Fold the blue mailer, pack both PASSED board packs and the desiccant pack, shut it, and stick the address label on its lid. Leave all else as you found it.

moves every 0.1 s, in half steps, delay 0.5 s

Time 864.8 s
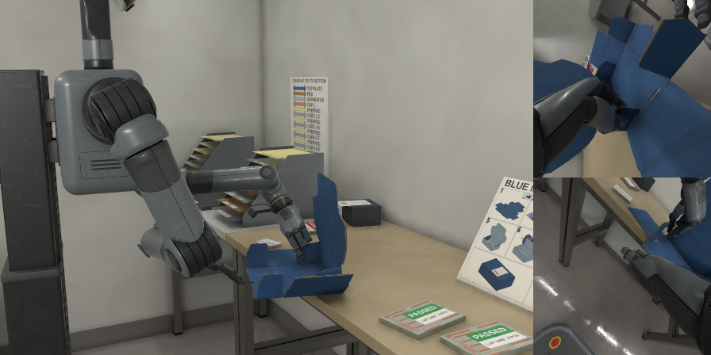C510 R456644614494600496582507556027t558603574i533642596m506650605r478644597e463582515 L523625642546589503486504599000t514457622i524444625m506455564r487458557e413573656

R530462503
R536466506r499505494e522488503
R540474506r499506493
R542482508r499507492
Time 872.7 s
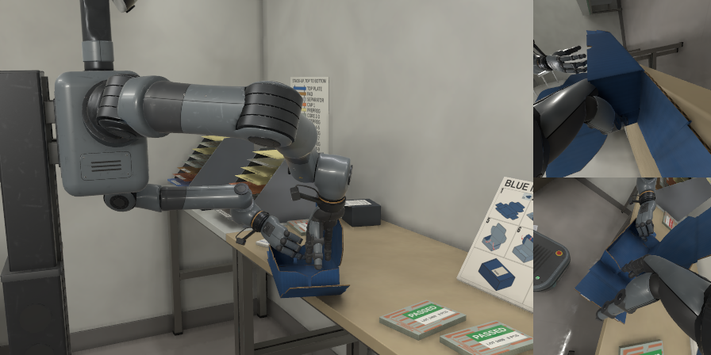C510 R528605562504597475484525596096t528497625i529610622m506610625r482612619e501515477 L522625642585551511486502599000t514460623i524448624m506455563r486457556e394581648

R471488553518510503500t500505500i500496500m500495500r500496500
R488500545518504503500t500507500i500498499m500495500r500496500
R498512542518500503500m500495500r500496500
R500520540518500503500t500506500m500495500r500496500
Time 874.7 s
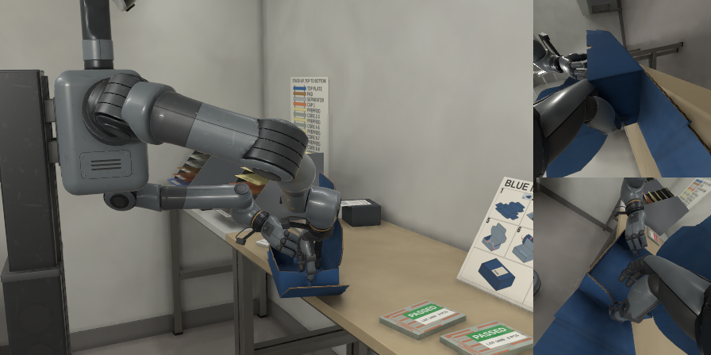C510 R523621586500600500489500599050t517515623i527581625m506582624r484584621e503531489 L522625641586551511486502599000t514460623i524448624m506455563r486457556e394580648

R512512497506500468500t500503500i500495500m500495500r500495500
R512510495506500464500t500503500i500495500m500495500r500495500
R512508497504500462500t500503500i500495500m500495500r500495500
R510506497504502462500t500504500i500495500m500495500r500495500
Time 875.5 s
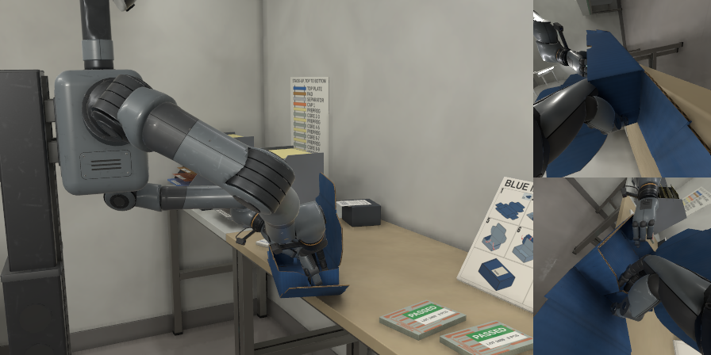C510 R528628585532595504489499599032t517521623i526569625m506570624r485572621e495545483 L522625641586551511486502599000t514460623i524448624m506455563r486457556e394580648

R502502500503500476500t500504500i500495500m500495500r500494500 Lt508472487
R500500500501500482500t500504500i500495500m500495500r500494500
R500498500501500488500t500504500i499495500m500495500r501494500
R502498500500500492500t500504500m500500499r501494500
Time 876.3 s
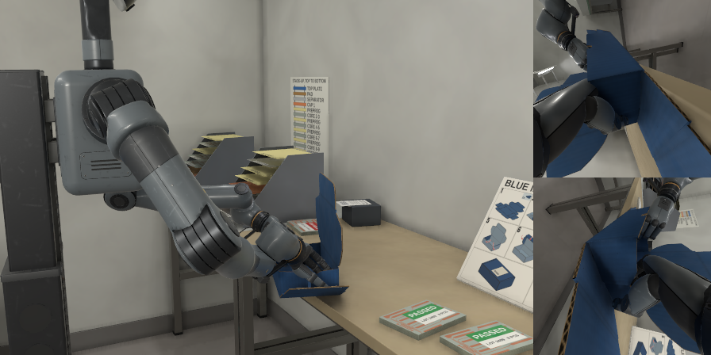C510 R531628584570571508490500599011t517530623i524558625m506558625r486560621e473567477 L522625641586551511486502599000t514460623i524448624m506455563r486457556e394580648

Rt500505500i500501500
hold
Rt501507497i500496499m500498499 Li499520490
Rt502517493i499490497m500495498r500497499
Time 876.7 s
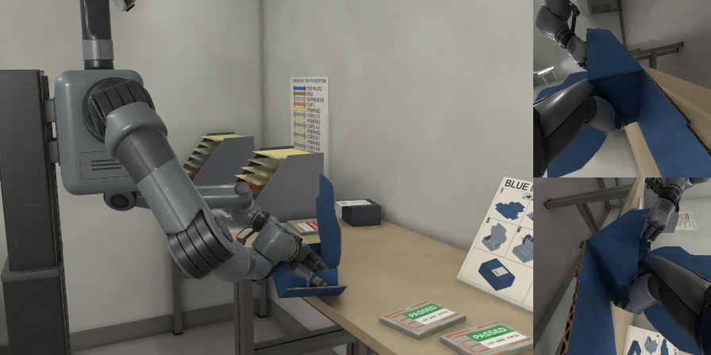C510 R531627584572568508489500599006t517535623i524556625m506558624r487556622e471568477 L522625642586551511486502599000t514460623i524448624m506455563r486457556e394580648

Rt503524488i499485494m500492497r500496498
R504500502500498500500m500493497
R514500501500494500500m500493497 L498516498502496494500
R526502499500490500500 L500516496502490494500
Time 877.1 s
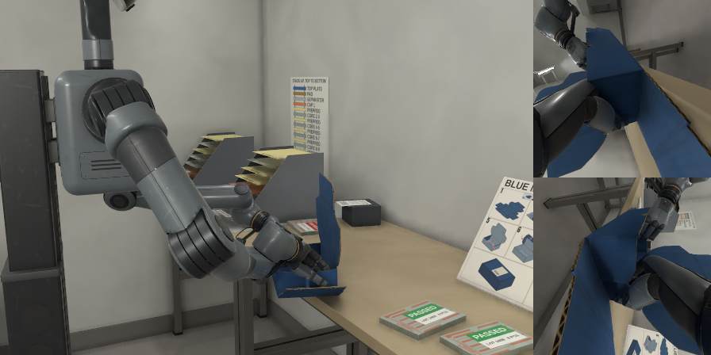C510 R531627584573568508490500599001t517540624i524558624m506558624r486558621e472568477 L522625641586550511486502599000t514460623i524448624m506455563r486457556e394580648

R536502500500486500500 L502516490502486494500
R544502498500482500500i499486494 L503514486502482494500
R546502498500482500500 L503514486502482496500
R544500500500482500500 L501514484502484496500
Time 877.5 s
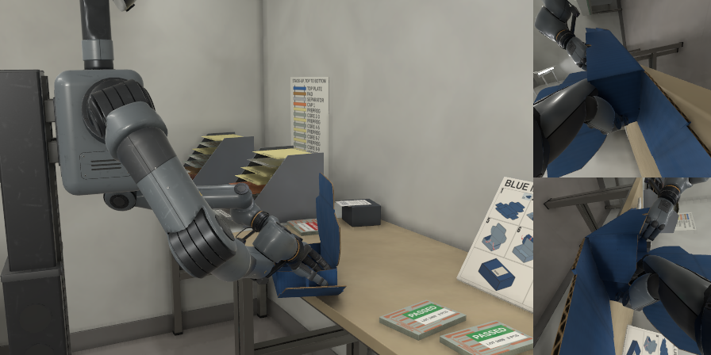C510 R531627584572568509488500599000t517543622i524556624m506557624r487557620e472568477 L522625642586550511486502599000t514460623i524448624m506455563r486457556e394580648

R538500500500484500500 L501514486502486496500
R532500500500488500500 L501514488502488496500
R520500499500494500500
L498514496502498496500
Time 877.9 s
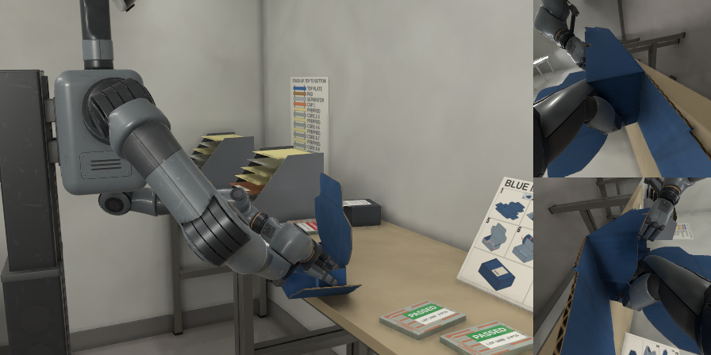C510 R538627584571568517477500597000t517543622i524556624m506557624r487557620e478563477 L523625640584550522474502597000t514460623i524448624m506455563r486457556e392582644

hold
hold
Rt502516494i499490496m500495498r500498499
Rt501505498i500497499m500498499r500499500
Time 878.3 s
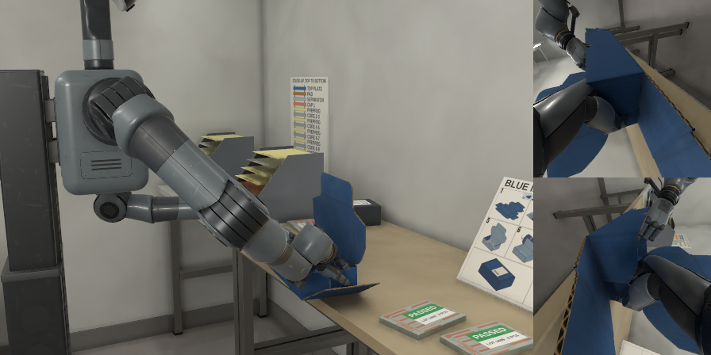C510 R545627585569568525467500594000t517543622i524556624m506557624r487557620e485557479 L524625638581550530464502593000t514460623i524447624m506455563r486457556e391585635

R504500498t500499500i500501500m500501500r500501500
Rt500499500i500501500m500501500r500501500
R504500498t500498500i500502500m500502500r500502500
Rt500498500i500502500m500502500r500503500
Rt500492500i501506500m500506500r500504499
Rt500486501i501513500m500512500r499511500
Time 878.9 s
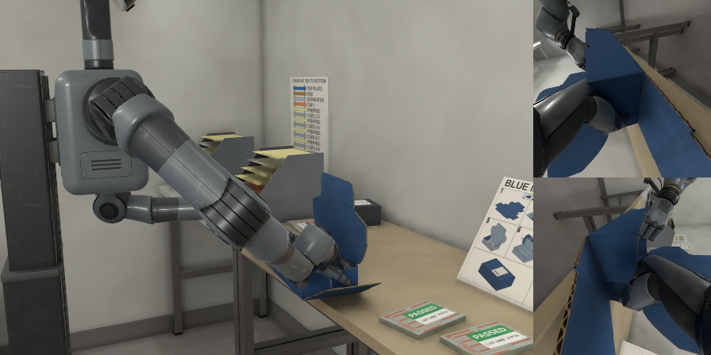C510 R545627585569568525466500594000t517542623i524556624m506557624r486558621e486556479 L524625638581550530464502593000t514460623i524447624m506455563r486457556e391585634

Rt500486501i501511500
Rt500490500i501506500m500506500
hold
Rt500497500
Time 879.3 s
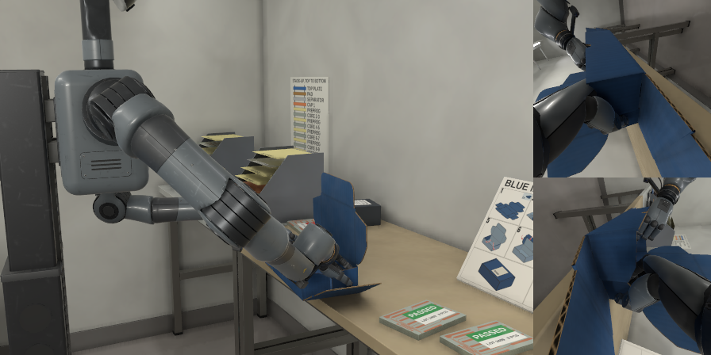C510 R546626584569568525467500594004t517539623i525560625m506560624r486561621e486556479 L524625638581550530464502593000t514460623i524447624m506455563r486457556e391585634

hold
R500500500
R500498500
R502498500
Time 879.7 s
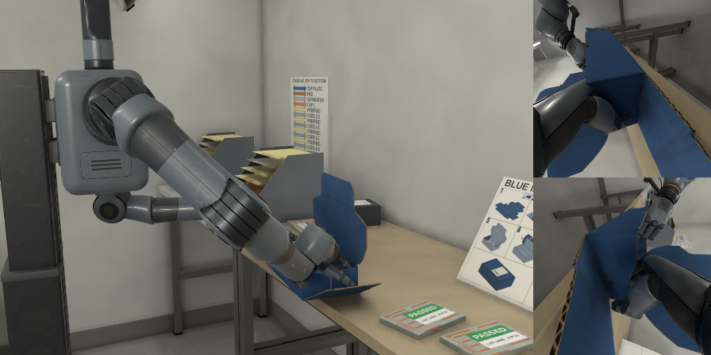C510 R546626584569568525467500594029t517525623i526571625m506571624r485571621e486556479 L524625638581550530464502593000t514460623i524447624m506455563r486457556e391585634

R502498502
hold
R502500500
hold
hold
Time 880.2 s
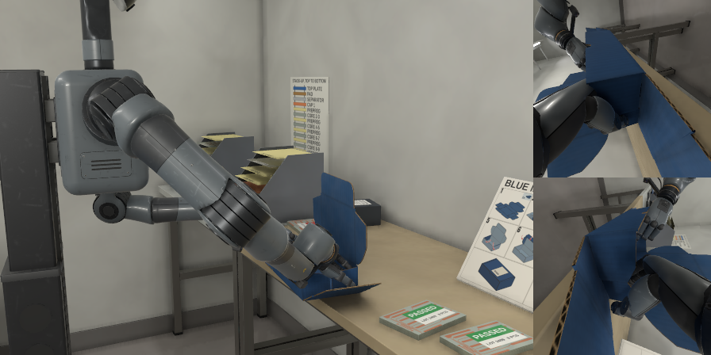C510 R545626584569568525467499594032t517523624i526571625m506571624r485571621e486556479 L524625638581550530464502593000t514460623i524447624m506455563r486457556e391585634

R488490501498502508500
R474476503495502516500
R472454501491502524500
R476438493489500529500 Lt508471486i498520490
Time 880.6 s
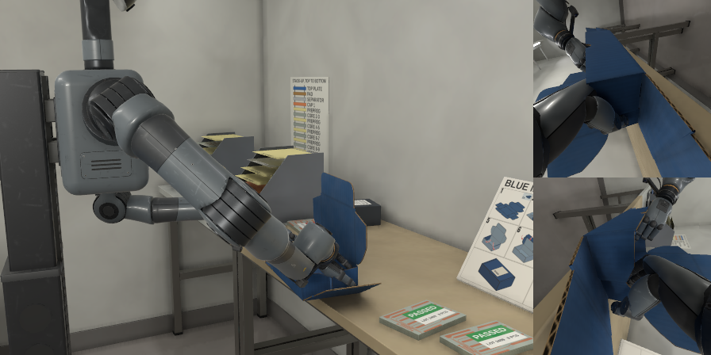C510 R546626584569568525467500594032t517523624i526571625m506571624r485571621e486556479 L524625638581550530464502593000t514460623i524447624m506455563r486457556e391585634

R487434475488502533500
R492440460488504535500e540352510
R491452441488510535500e518362503 Le496500504
R482466423488524535500e497388488
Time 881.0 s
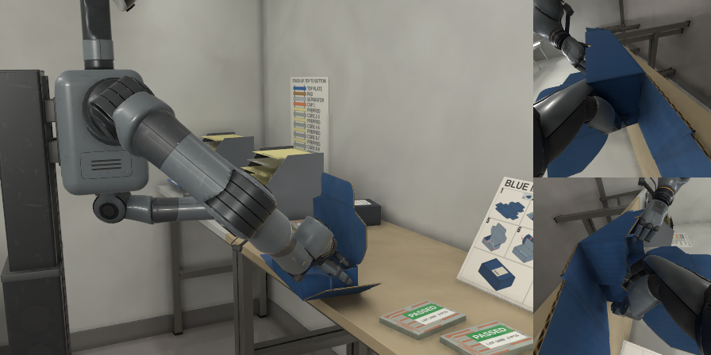C510 R543623584565572523468499595032t517523624i526571625m506571624r485571621e489550478 L524625638581550530464502593000t514460623i524447624m506455563r486457556e391585634

R476480413488536535500e481418473
R473490409488542535500e470440458
R471496406488544533500e466452458
R469496406488544531500e462458460
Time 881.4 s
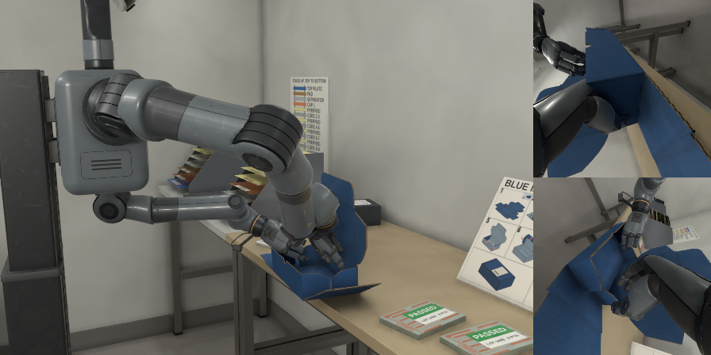C510 R538610579547587516470499595032t517523624i526571625m506571624r485571621e501521478 L524625638581550531464502593000t514460623i524447624m506455563r486457556e391585634

R472496413489542529500e460466460
R474498417489538529500e458480458
R481500439491528522500e468488468
R492500470495514512500
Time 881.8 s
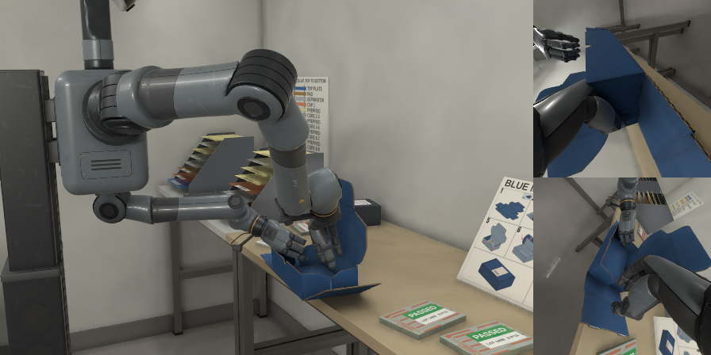C510 R532605560525597501493501600032t517523624i526571625m506571624r485571621e497503472 L524625638581550531464502593000t514460623i524447624m506455563r486457556e391585634

hold
hold
hold
Rt503502500i500503501
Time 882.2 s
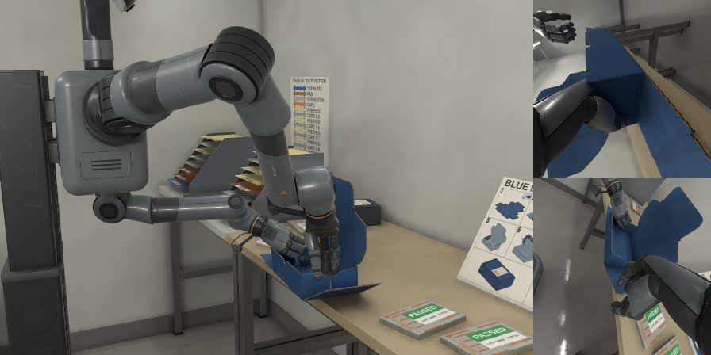C510 R524604541502599489523510597032t517523624i526571625m506571624r485571621e488496463 L524625638581550530464502593000t514460623i524447624m506455563r486457556e391585634

Rt526514499i502519500m500510503r500504501
Rt547533487i504542494m500533503r499517502
Rt549551471i506560478m500564491r495549494
Rt524561457i506553472m500562482r494563480
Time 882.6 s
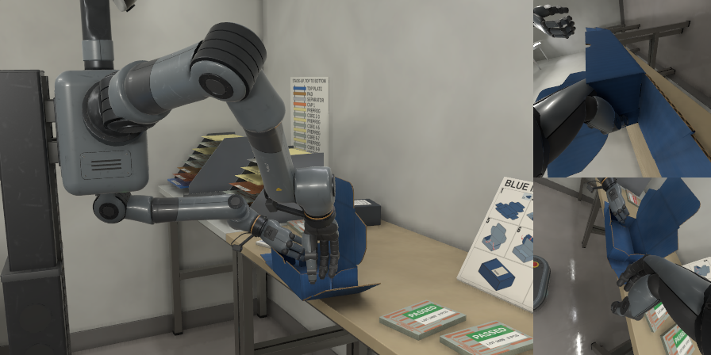C510 R523604537496599487528513595032t517523624i526571625m506571624r485571621e486495461 L524625638581550530464502593000t514460623i524447624m506455563r486457556e391586634

Rt495552461i503528480m500546476r495547480
Ri501510490m500518486
Rt488513491i500503496m500509491r499510491
Rm500505494r499507493
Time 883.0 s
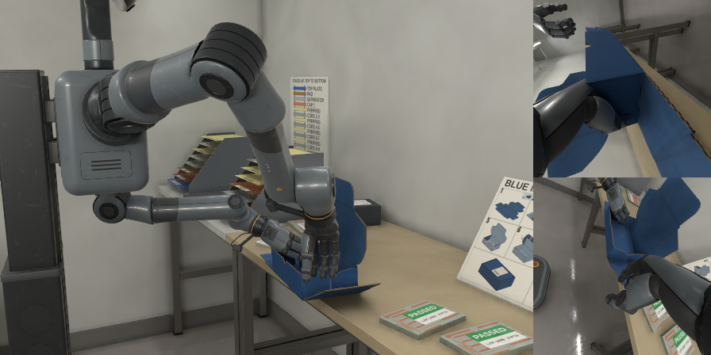C510 R523604537496599487528513595035t542534623i527590625m506583628r485576622e486495461 L524625638581550530464502593000t514460623i524447624m506455563r486457556e391586634

Rt498502500i500502498m500504496e496508494
Rt498501500m500502498e493522488
Re487530479
Rt499500500e489532483
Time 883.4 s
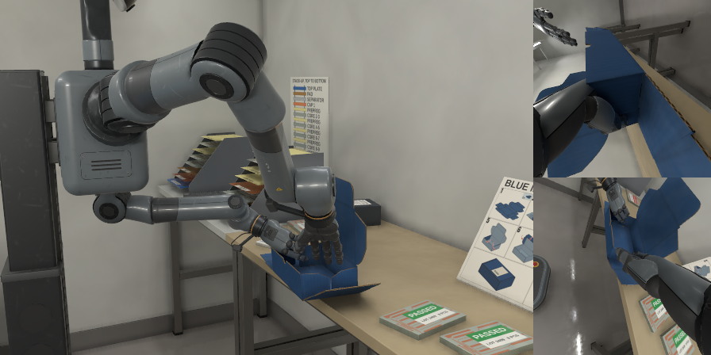C510 R523604537496599487528513595028t564599576i533640600m506648607r479637604e486495461 L524625638581550530464502593000t514460623i524447624m506455563r486457556e391586634

Re489530485
Rt499500500e487532483
Re485532481
Rt500501500e487530485
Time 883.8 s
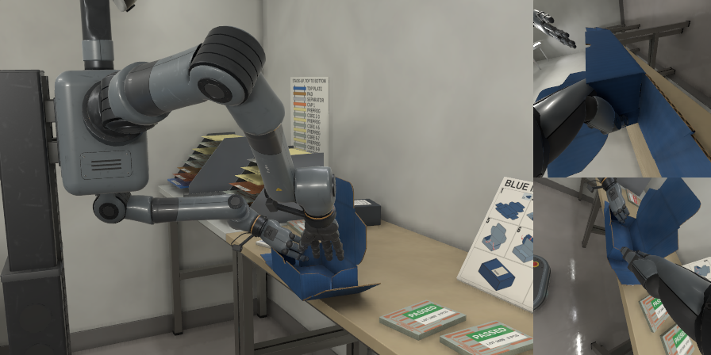C510 R523604537496599487528513595029t560603574i533643597m506653601r478644597e485497460 L524625638581550530464502593000t514460623i524447624m506455563r486457556e391586634

R502502502e487530485
R502500504e487528485 Li498519491
Rt501500500e489532489
Rt499500500e485534489 Le496500502
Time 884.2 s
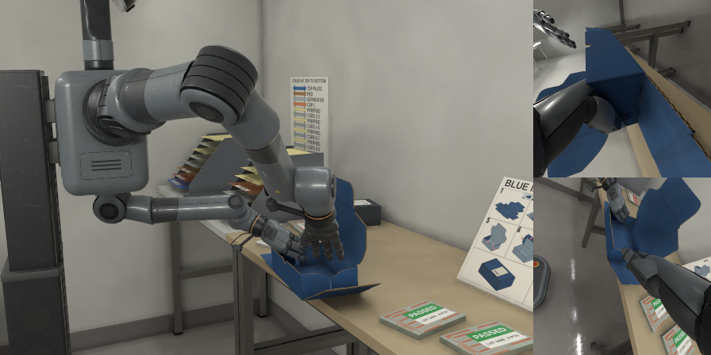C510 R523604537496599487528514595028t558603574i533643596m506653601r478644597e482504456 L524625638581550530464502593000t514460623i524447624m506455563r486457556e391586634

Rt499500500e483538489
Re483540489 Le496498498
R502502500500502500500t495502500e481542489
Rt498501500e478548491
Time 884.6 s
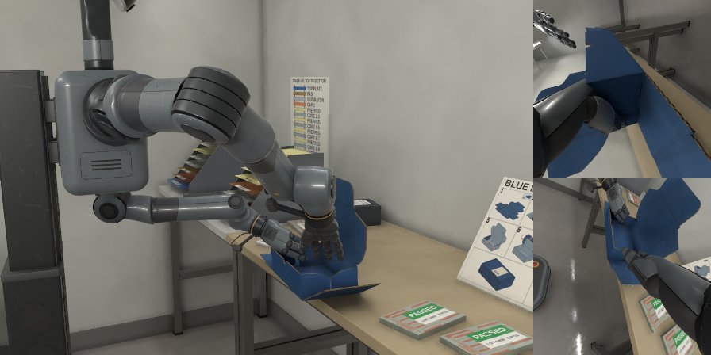C510 R523604537496599487528514595028t559603574i533643596m506653601r478644597e479511453 L524625638581550530464502593000t514460623i524447624m506455563r486457556e391585634

Re476554493
R502500502t502499500e474562497
R502500502e472566501
Rt501500500e470570505
